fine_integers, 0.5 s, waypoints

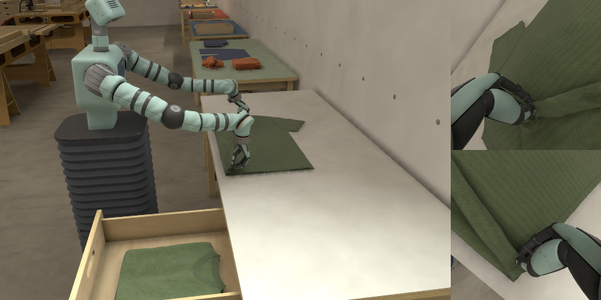R 545 -266 840, -64 -1 -77, 77 1 -64, 0, tips 14 37 102, 17 49 105, 4 48 105. L 660 235 840, -17 0 -99, -99 -1 17, 0, tips 14 -38 103, 19 -49 105, 2 -42 103. Base. Camera 363 -1634 1594, 10 89 -44, 99 -12 -2
54484,-26591,84046,-18120,-18273,6677,0,1400,3667,10245,1714,4919,10466,366,4816,10451,66041,23524,84004,21405,-21264,-1886,0,1380,-3757,10286,1857,-4879,10547,151,-4213,10313,0,0,0

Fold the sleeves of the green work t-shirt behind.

53755,-26543,84112,-18117,-18272,6679,0,1796,6679,8332,1642,2660,9308,395,3763,9931,65292,23553,83982,21402,-21260,-1889,0,1776,-6806,8344,1567,-2338,9216,392,-3417,9848,569,-3,0
